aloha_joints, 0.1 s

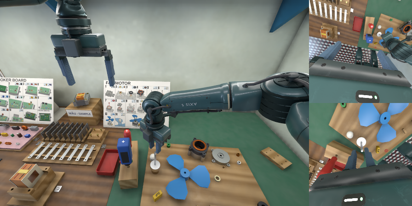R joints 99 7 -110 84 -79 73 113, 456 19 163, 0 -2 -100, -64 -77 1, 24. L joints 137 36 -116 87 126 -97 44, 459 205 440, 0 0 -100, 0 -100 0, 110. Torso joints 440. Base. Camera 118 5 589, 84 4 -54, 5 -100 0
[2.389, 0.635, -2.024, 1.513, 2.197, -1.695, 0.767, 1.00, 1.729, 0.123, -1.919, 1.471, -1.378, 1.279, 1.980, 0.22, 0.440, 0.000, 0.000, 0.000]

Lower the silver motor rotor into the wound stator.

[2.389, 0.636, -2.024, 1.514, 2.197, -1.695, 0.767, 1.00, 1.659, 0.109, -1.961, 1.443, -1.432, 1.218, 1.981, 0.22, 0.440, 0.000, 0.000, 0.000]
